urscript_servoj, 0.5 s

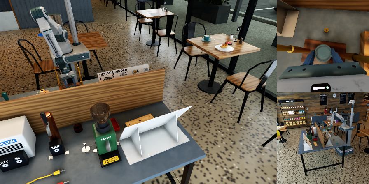R joints 28 45 20 126 10 -16 148, 554 -64 122, 49 5 -87, 8 -100 -1, 54. Torso joints 606. Base. Camera 1895 -177 949, -71 39 -58, 48 87 -1
servoj([0.4955, 0.7774, 0.3475, 2.1970, 0.1725, -0.2850, 2.5822])
rq_move(130)
set_torso([0.606])
set_base([0.000, 0.000, 0.0000])

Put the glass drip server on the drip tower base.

servoj([0.4802, 0.7732, 0.3341, 2.1935, 0.1831, -0.2785, 2.5782])
rq_move(93)
